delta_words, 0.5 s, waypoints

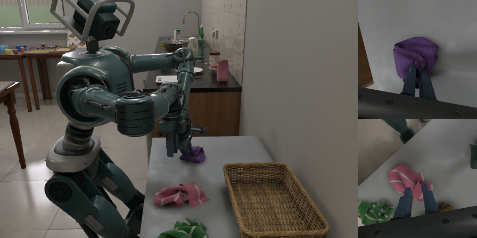R -27 483 960, 0 100 1, 41 -1 91, 22. L 33 592 1178, 20 87 45, -35 49 -79, 8. Base. Camera 1395, 0 36 93, 100 1 0

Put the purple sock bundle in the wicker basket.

L left 5 up 1 near 11 tipnear 8 tipleft 3 open 16 B500500500
